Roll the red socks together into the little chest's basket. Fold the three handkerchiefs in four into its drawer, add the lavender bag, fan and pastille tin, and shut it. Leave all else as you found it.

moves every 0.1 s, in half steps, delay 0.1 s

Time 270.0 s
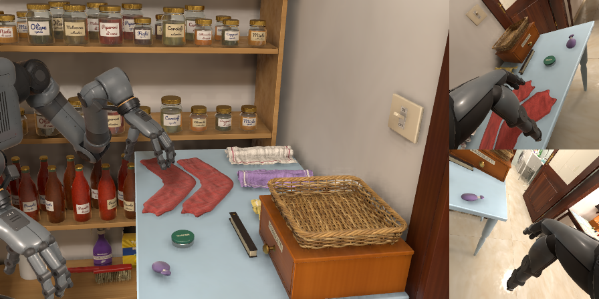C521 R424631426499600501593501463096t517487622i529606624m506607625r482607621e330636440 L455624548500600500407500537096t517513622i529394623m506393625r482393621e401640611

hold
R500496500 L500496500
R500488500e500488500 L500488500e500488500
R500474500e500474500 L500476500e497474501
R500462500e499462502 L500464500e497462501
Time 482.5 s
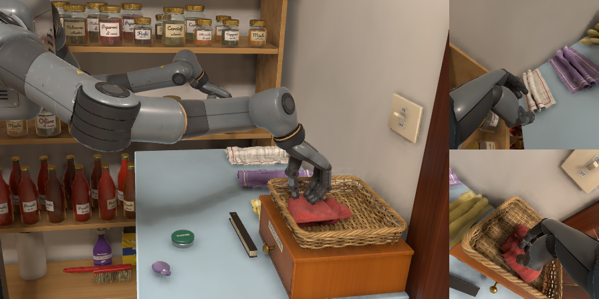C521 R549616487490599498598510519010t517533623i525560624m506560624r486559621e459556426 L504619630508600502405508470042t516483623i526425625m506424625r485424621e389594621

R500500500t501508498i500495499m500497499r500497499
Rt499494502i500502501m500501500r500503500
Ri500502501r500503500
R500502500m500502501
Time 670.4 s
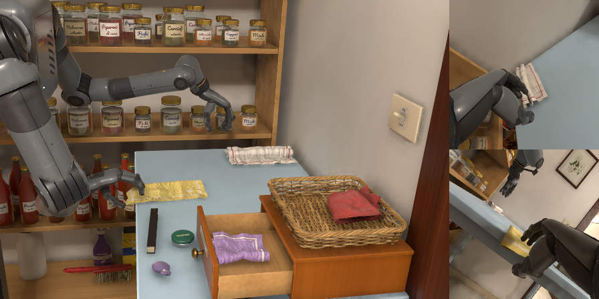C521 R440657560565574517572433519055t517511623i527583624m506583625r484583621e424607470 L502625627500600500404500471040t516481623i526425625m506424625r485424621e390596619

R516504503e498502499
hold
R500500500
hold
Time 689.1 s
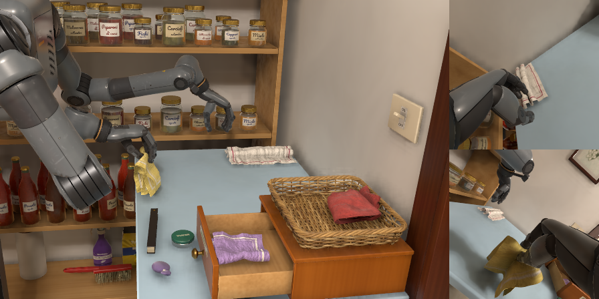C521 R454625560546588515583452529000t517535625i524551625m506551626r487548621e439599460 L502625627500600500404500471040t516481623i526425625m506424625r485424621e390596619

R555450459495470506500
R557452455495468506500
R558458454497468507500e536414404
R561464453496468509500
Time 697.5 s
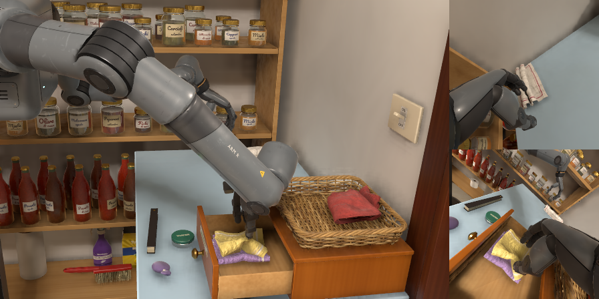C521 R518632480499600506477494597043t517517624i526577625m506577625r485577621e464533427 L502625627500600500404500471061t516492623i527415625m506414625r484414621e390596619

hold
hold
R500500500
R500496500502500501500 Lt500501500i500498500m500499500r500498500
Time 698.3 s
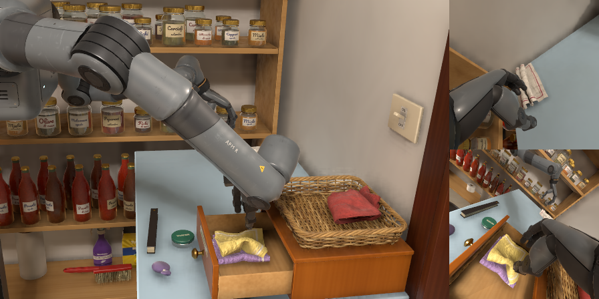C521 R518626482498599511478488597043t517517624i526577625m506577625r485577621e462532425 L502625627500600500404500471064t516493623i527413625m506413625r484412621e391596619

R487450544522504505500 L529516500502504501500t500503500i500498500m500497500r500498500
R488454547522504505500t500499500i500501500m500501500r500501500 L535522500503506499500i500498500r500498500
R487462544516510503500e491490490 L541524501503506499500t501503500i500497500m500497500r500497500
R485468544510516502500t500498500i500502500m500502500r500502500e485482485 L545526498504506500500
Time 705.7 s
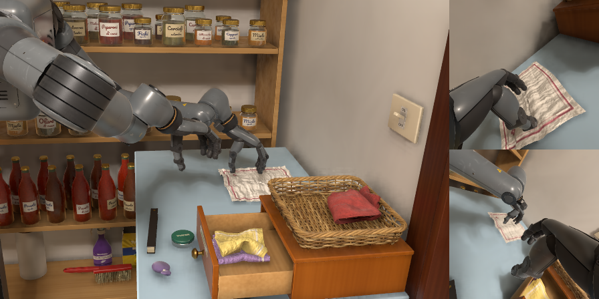C521 R488612525514598515574480564062t517508624i527586625m506587625r484588621e452544414 L524640581500600498401499484064t517494623i527414625m506412624r484412621e415596604

R545532542497516507500 L463496593494504504500t500498500i500502500m500501500
R548532545498518510500t500501500i500498500r500498500e542524563 L466496586495504502500t500495500i500505500m500502500r500502500
R551536547498520510500t500506500i500496500m500498500r500499500e542522569 L469498578497502503500t500502500i500500501m500502500
R552536550498520510500t500501500i500499500m500499500r500499500 L477498562497502503500t500501500i500501500r500502500
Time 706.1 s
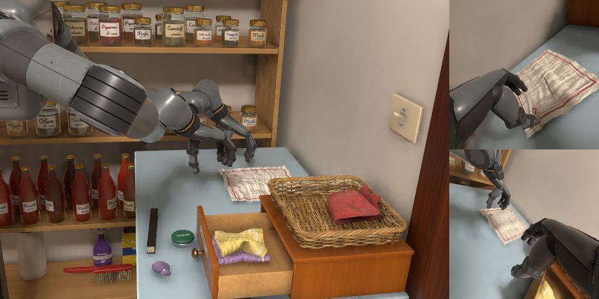C521 R497620534508599511583487555062t517507624i527586625m506586625r484586621e461549426 L516639600498600494401498487056t517489623i527417625m506414624r484415621e405594616

R552536550497520512500r500499500 L487498540i500499500
R551534547496518509500i500501500m500499500 L493500521m500501500
R550536544496518509500t500499500r500499500
R547534541499518508500t500502500i500498500r500499500 L499500502500500500500
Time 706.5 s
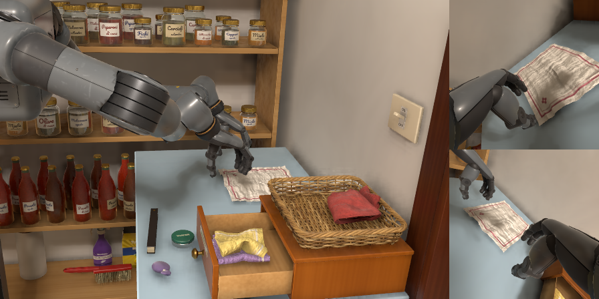C521 R508628544501600508590496543060t517509624i527585625m506585625r484586621e468554442 L513639608497600492401496488057t517490623i527417625m506416624r484416621e401592621

R544530539499516508500t500507500i500496500m500498500r500499500
R537524534497514507500t500501500i500499500m500499500r500498500e508510561
R533520530498512505500r500499500e505506553
R522516521499508502500e502506536
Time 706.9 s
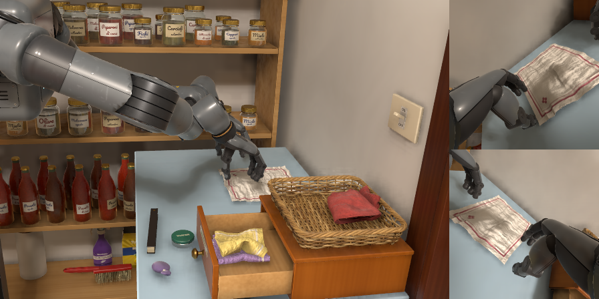C521 R517634552495600505595503532054t517512624i527583625m506584625r484584621e471558456 L513639608497600492401496488057t517490623i527417625m506416624r484416621e401592621

R509506509500504500500
R502500501
hold
hold
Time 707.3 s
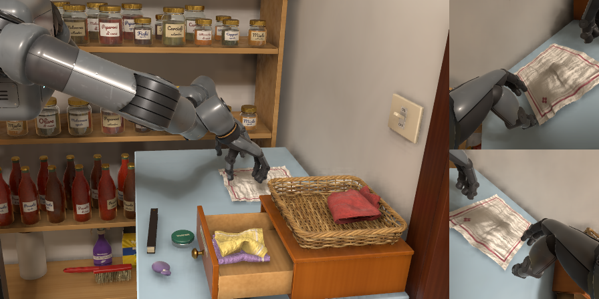C521 R519636554495600505595504529057t517510624i527584625m506584625r484584621e471559461 L513639608497600492401496488057t517490623i527417625m506416624r484416621e401592621

Le501506494
Le498516479
Le499524469
hold
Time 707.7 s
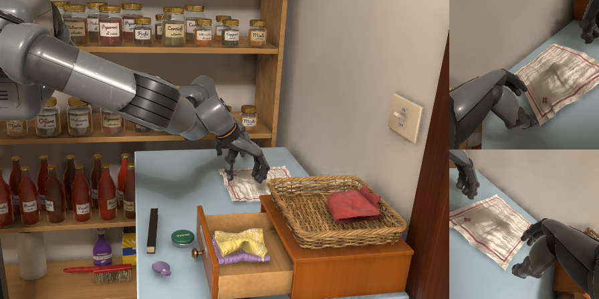C521 R519636554495600505595503530057t517510624i527584625m506584625r484584621e471559461 L513639608497600492401496488057t517490623i527417625m506416624r484416621e401593619

Le500510489
hold
hold
hold
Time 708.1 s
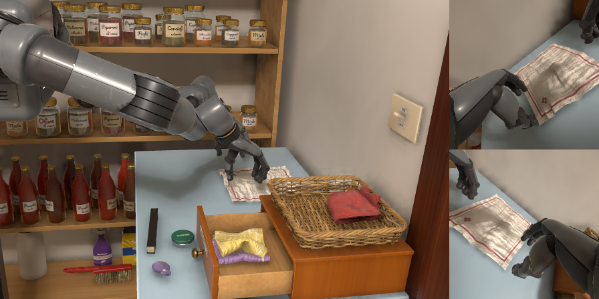C521 R519636554495600505595503530057t517510624i527584625m506584625r484584621e471559461 L513639608497600492401496488057t517490623i527417625m506416624r484416621e401596616

R495514506501500503500t500501500i500499500r500498500 L490508493499502502500t500499500i500501500r500502500
R489528515500502504500t500505500i500497500m500498500r500496500 L480520487498502504500t500495500i500503500m500501500r500504500
R485540519500502504500t500501500i500498500r500498500 L473530486498502504500t500498500i500502500m500502500r500502500
R488542517500502504500t500502500m500499500r500497500 L475532487497502503500t500498500m500501500r500503500
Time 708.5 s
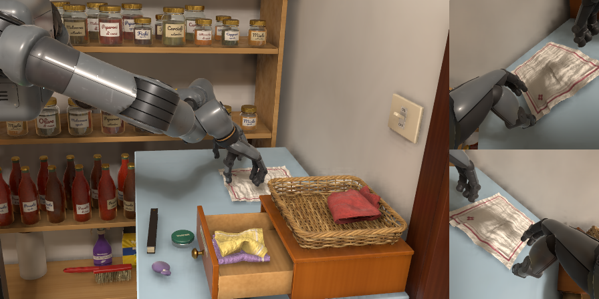C521 R518640556493600506596505529053t517512624i527582625m506583625r484582621e471561463 L511641606496600492401495489054t517488624i527418625m506417624r484419621e399597615

R491540509501502503500t500506500i500496500m500497500 L481532489t500494500i500503500m500503500
R496536505t500499500i500499500m500499500r500498500 L490528493499500502500t500498500m500504500r500502500
R497534501t500503500i500497500m500498500 L495528498t500497500m500501500
R498530499t500500499m500498500r500498500e494510508 L496528498t500501500i500502500m500502500r500501500
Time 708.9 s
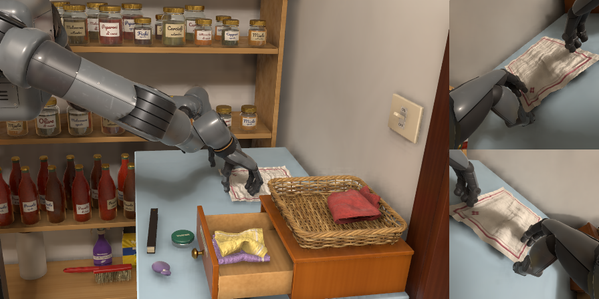C521 R516648558491599506596507528049t517515624i527580625m506581625r484580621e469566467 L507648604494599490401493489047t517484624i526421625m506420625r485421621e396598614

R498524499t500503500m500499500 L496522498t500498500r500501500
R497516501t501507499i500496499m500498499r500499500 L496514500t500494500i500503500m500502500
Rt500499500i500499500m500498500 L496508500t500501500i500501500
R496502498t500498500 L494506499t500502500i500499500
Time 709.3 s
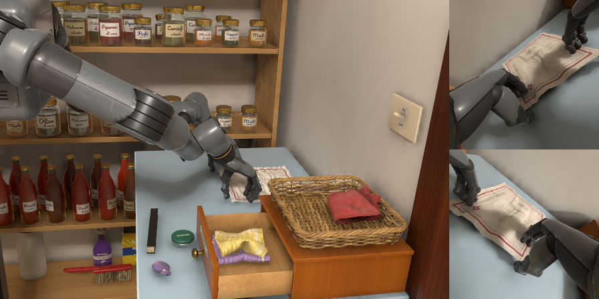C521 R516653558491599506596507528042t517519623i526577624m506579624r485578621e468568469 L506652604494599491401493489043t517481624i526423625m506421624r485422621e395599613

R493500497 L490506498i500499500
R486500496i500501500 L484506497m500501501
R478502495 L476506496
R472502494 L468506494
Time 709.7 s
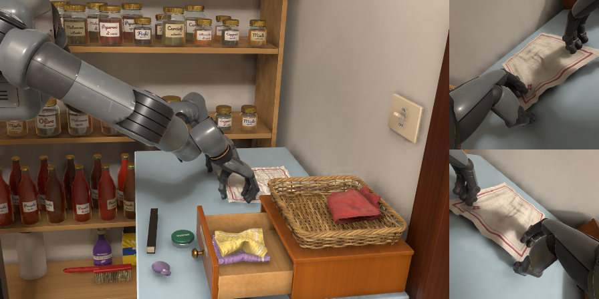C521 R514653557491599506596506528045t517516623i526578625m506578625r485578621e467569467 L504652604495599491401494489046t517484624i526422625m506422624r485422621e394599613

R464502493 L462506492
R460502491 L457506489
R454502490e499500478 L452506490
R450502489 L448506490
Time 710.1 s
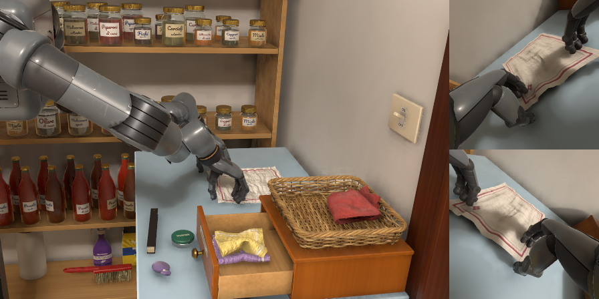C521 R506653556492599507596506528046t517516623i526578624m506578625r485578621e467570463 L496652602495599491401494489046t517484624i526422625m506422625r485422621e387600613

R447502487 L441506489499500502500
R442502487 L439506488
R440502487 L436504487
R442502487m500501500e495506482 L440504487
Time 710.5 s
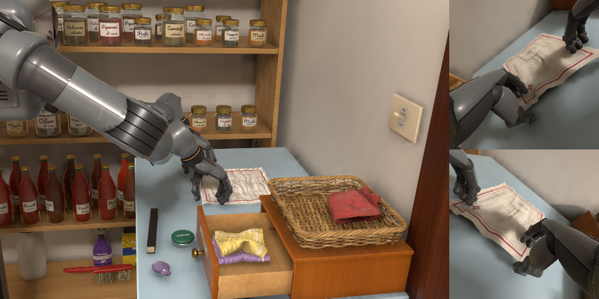C521 R494652553492599507596506528046t517516623i526578624m506578625r485578621e466571458 L485652599495599491401494490046t517484624i526422625m506422625r485422621e375601613

R465502491 L460504491
R488502497
R500502500 L497504501499500502500
hold
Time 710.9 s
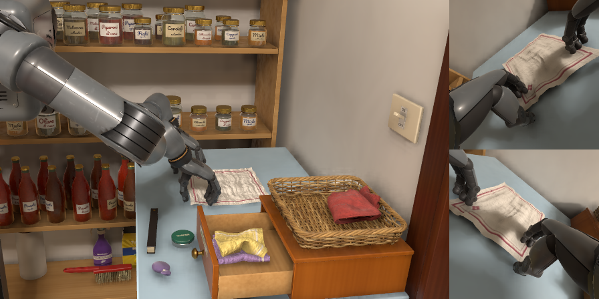C521 R487652552492599507596506528046t517516623i526578624m506579624r485578621e465572455 L478652598495599491401494490045t517484624i526422625m506422625r485422621e367600613

R496502500 L494504499
R474502495m500500501 L471504496
R450502489m500499501 L448504490
R437504485500500500500e489510484 L434504486
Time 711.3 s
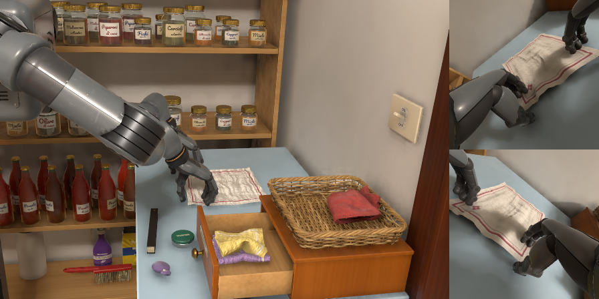C521 R484652551492599507596506528046t517516623i526578624m506579625r485578621e464573455 L475652597495599491401494490045t517484624i526422625m506422625r485422621e365600613

R435504484e490510487 L432504485
R436504487500500500500e490512489 L436504487498500499500
R438504488 L439504488
R440504487 L440504487
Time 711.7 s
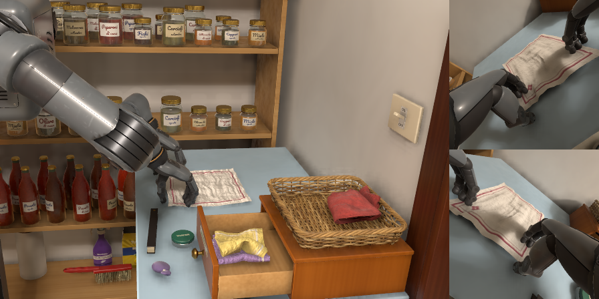C521 R471652548493599507596505528046t517516623i526578624m506578625r485578621e462575452 L461652594496599490401495490045t517484624i526422625m506422625r485422621e352596611

R443504486500500500500 L444504488
R447504487 L448504488500500500500
R452506490e493510497 L452504490m500499500
R458506492500500500500 L456504491
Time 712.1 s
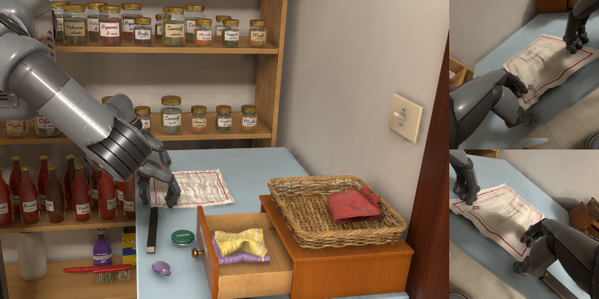C521 R459652545494600507596504528046t517516623i526578624m506578625r485578621e459579449 L450652591497600491401496490046t517484624i526422625m506422625r485422621e340592607

R462506492501498498500m500500499 L461504494500498500500
R467506492501500494500 L468506494501498494500
R470508493503500488500 L472508494501500487500m500501500
R474510495507500479500 L474510495501500478500
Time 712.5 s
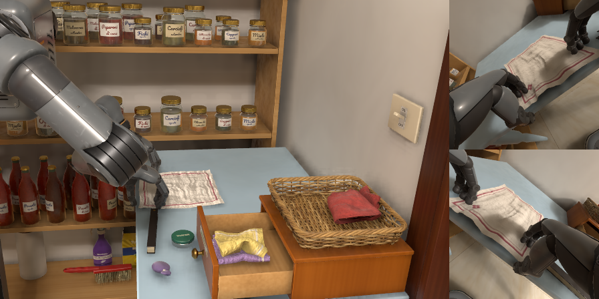C521 R452652544498600508596500528046t517516623i526578624m506578624r485578621e457581449 L443653590501600491401500489046t517484624i526422625m506421624r485422621e332587603

R474512495508500473500m500499501e484522511 L473514497502498470500
R475514493509500471500m500499501e485522515 L475514498503498469500m500502500
R476514494509498471500 L476514496505500469500
R480516496509498471500 L479514497504500471500
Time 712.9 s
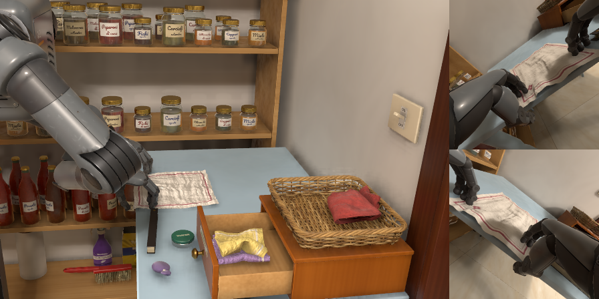C521 R448654543518597514594478527046t517516623i526578624m506579625r485578621e454586451 L438654589523597493403522490046t517484624i526422625m506421624r485422621e322583591

R481516498509500471500 L481514498502500470500
R484514497508500473500m500497500 L483514499502500470500
R486514496507500475500m500496500e484518521 L486514498503498473500m500503500
R490512498509500475500m500495500e483518519 L489514500502498475500
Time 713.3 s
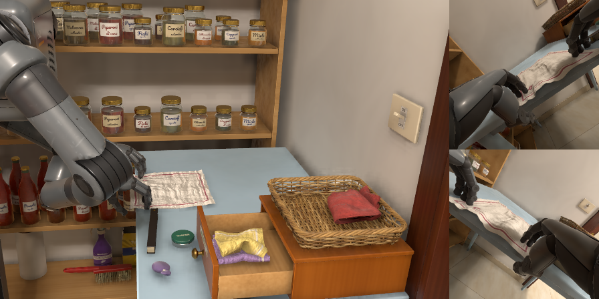C521 R445656542539590520587457525047t517516623i526578624m506580625r485578621e449591454 L435656589544590495410543491046t517484624i526422625m506421625r485422621e318581577

R492512499507500479500e474522508 L491512500503500477500
R494510499505500485500e474522499 L494510499503500484500
R496508500502500490500m500495499e480516496 L496508500500500489500m500504500
Re488508497
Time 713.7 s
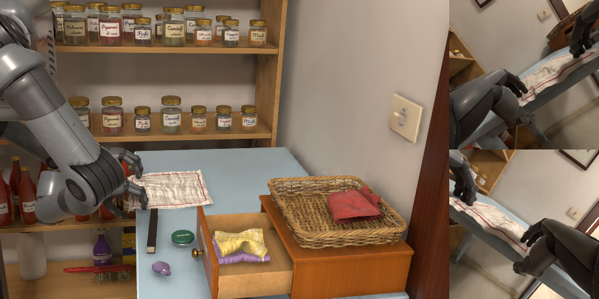C521 R444657542552582524579444523047t517516623i526578624m506580625r485578621e445595456 L434658588557582497418557491046t517484624i526422625m506421625r485422621e319582569

Rm500494499
R502504501500498500500 Lm500505500
Lm500505499
hold
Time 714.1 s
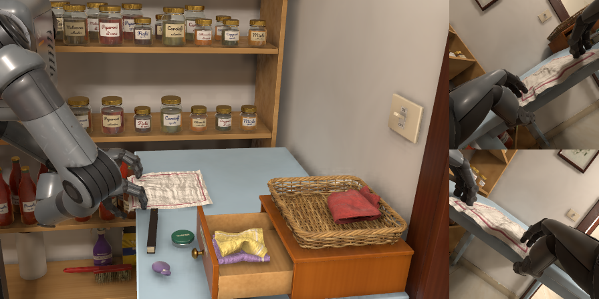C521 R444657542553581525578442523046t517516623i526578624m506579625r485578621e443596456 L434658588558581497419558492046t517484624i526422625m506421625r485422621e319582569

hold
Rm500494499 Lm500505499
R499504502
R496504500e492506494 L496504500
R494504499t500499500i500501500m500496499r500501500e486508492 L494504499t500501500i500498500m500504499r500499500
R494504499500500500500 L494504499501500498500
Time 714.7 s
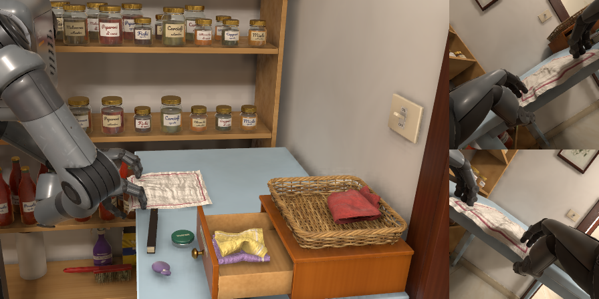C521 R443657542553581525578442523046t517516623i526578624m506578625r485578621e443596456 L434658588558581497419558492046t517484624i526422625m506421625r485422621e319582569

R497504501502500495500t500497500i500503500m500498499r500503500 L496502498501498494500t500503500i500497500m500501499r500497500
R501504503503500488500m500499499e481514498 L501500498500498489500
R503502503505500485500t500497500i500503500m500501499r500503500e473518497 L503500499500500485500t500503500i500498500m500498500
R503502503504500486500t500497500i500502500m500503500r500502500 L504498500502500486500t500503500i500498500m500495501r500498500
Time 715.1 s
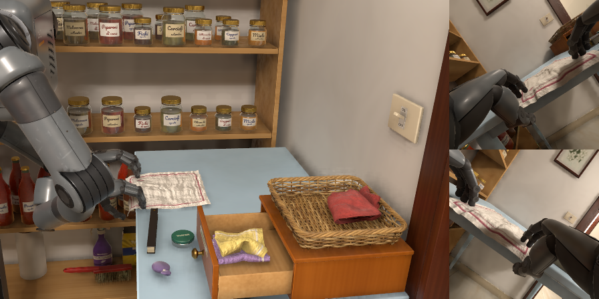C521 R443657542558577526575437522049t517513623i527581624m506577624r484581621e440598455 L434658588563578498423563491049t517487624i527420625m506423624r484419621e319582567

R509502504503500488500m500504501 L509500500501500487500t500502500
R522502505m500504501r500501500 L523502503
R530502507502500496500 L531504505
R528502506 L528502506501500498500
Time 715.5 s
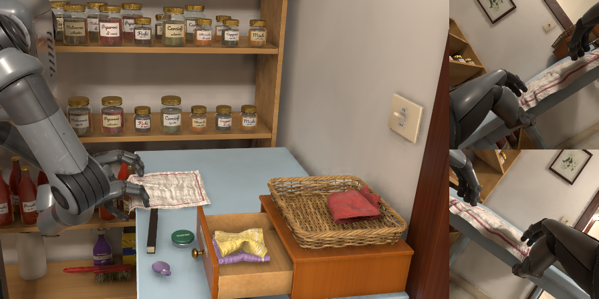C521 R446657543563573527570431521054t517511623i527582624m506581624r484582621e438600456 L437658588569573498428568492054t517489624i527418625m506418625r484418621e322585566

R519500502t500501500r500498500 L518500504t500499500r500502500
R506496501t500506500i500497500m500499500 L504496500500500500500t500495500i500502500m500502500
R496492500499500502500t500504500m500497500r500497500 L496494498499500502500t500496500i500503500m500503500r500503500
R492488499i500499500m500499500r500495500 L492492499i500501500m500501500r500505500
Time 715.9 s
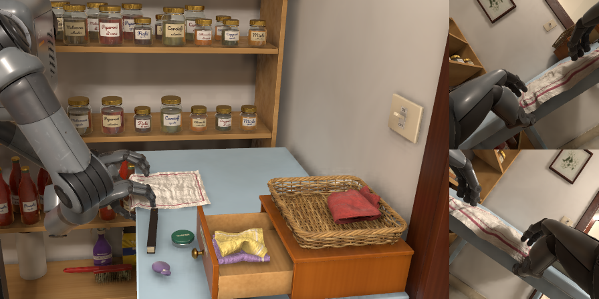C521 R449657544564572527570431520051t517514623i527581625m506582624r484581621e439599456 L440657589569572498428569492051t517487624i527419625m506419625r484419621e324588567

R491486496500500504500t500506500i500497500m500498500r501494500 L490488498500500504500t500494500i500504500m500502500r501506500
R493488497t500503500i500496500m500495500r500496500 L492488499t500497500i500505500m500504500r500504500
R494490499498500504500i500498500m500499500r500497500 L494490499500500504500t500497500i500502500m500502500r500504500
R496490500t501506499i500496500m500497500r500497500 L496490500i500502500m500503500
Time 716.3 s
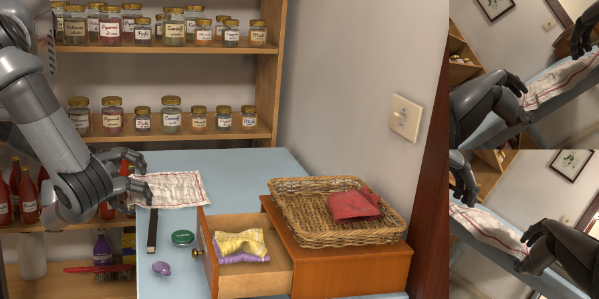C521 R448655543562574527571433521043t517518624i526577625m506578624r485575621e440598454 L438655588567574498426567492042t517482624i526423625m506422625r485425621e322585567

R498490499498500504500t500504500i500496500m500496500r500495500 L497492501498500504500t500496500i500505500m500505500r500505500
R498492499498500504500i500495500 L500492500498500504500
R498492499500500504500t500502500i500495500m500495500r500495500 L500492500500500504500t500496500i500505500m500505500r500505500
R500492500500500504500t500503500i500496500m500495500 L500492500499500506500t500496500i500505500m500505500
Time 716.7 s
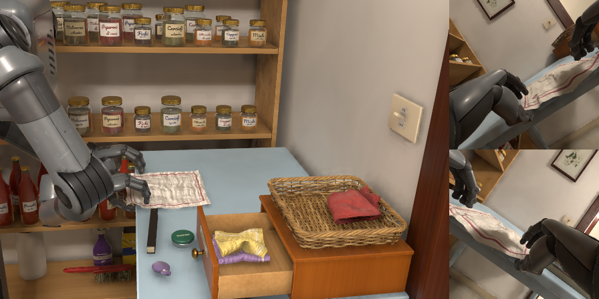C521 R447653543559576526573435521035t517522623i526573625m506574624r485571621e440598453 L438653588565576498424565492035t517479624i526428625m506427625r485429621e320584567

R500492500498500505500t500503500i500496500m500495500r500495500 L500492500499500506500t500496500i499505500m500505500r500505500
R502492501498500505500t500503500i500496500m500495500 L499492502499500506500t500496500i499505500m500505500
R502492501498500505500t500503500i500496500m500495500r500495500 L501492503t500495500i499506500m500506500r500505500
R503494499498500505500t500503500i500496500m500495500 L502492501500500504500t500495500m500505500
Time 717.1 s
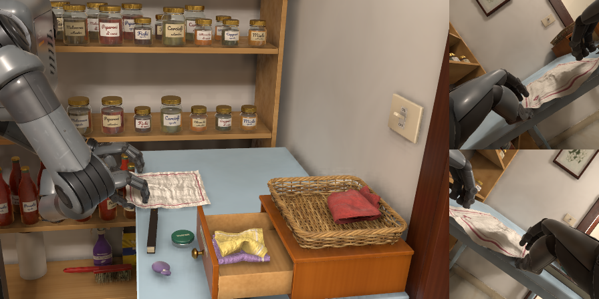C521 R447651543556579525576438522026t517525623i525568625m506568624r486566621e441597452 L438652589561579498421561491025t517475624i525434625m506433625r486434621e319582568

R503494499499500506500t500504500i500496500m500495500r500495500e510492498 L503494499499500506500t500496500i499506500m500506500r500505500
Ri500496500m500495500 Lt500495500
R498500499499500502500t500504500i500495500m500495500r500495500 L500500500498500504500t500495500i500505500m500506500r500505500
R496502498499500502500t500504500i500495500m500495500 L497500501t500495500
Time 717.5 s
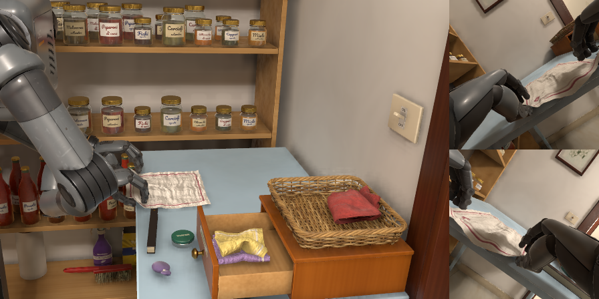C521 R447650543554581525578441523017t517529623i525563625m506562625r486561621e443596451 L438651588559581497419558491013t517469624i525440625m506440625r486440621e318581569

R496502498499500502500t500504500i500495500m500495500r500495500 Lt500495500i499506500m500506500r500506500
R498502499499500502500t500504500i500495500m500495500r500495500 L498502499502500501500t500495500i499506500m500506500r501506500
Rt500504500i500495500m500495500r500495500 L498502499t500495500i499506500m500506500r501506500
Rt500504500i500495500m500495500r500495500 L498502499499500502500t500495500i499507499m500506500r501506500
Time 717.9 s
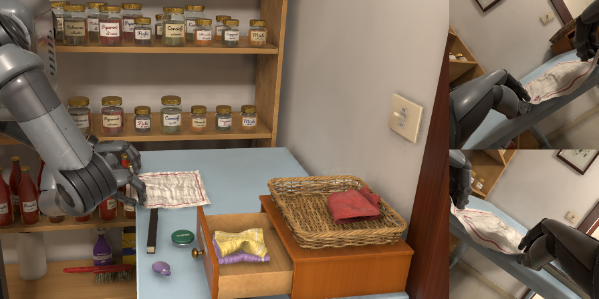C521 R447651543552582524579443523006t517533623i524557625m506556625r487555621e442596451 L437651589558581497419558491000t517463624i524446625m506446625r487446621e318581569

Rt500504500i499495500m500495500r500495500 Lt500495500m500506500r501506500
Rt500504500i499495500m500495500r500495500 Lt500494499m500504499
Rt500504500i499494499m500495500 Lt500494499i500503499
Rt500506500 Lt501491497i500506498m500504498
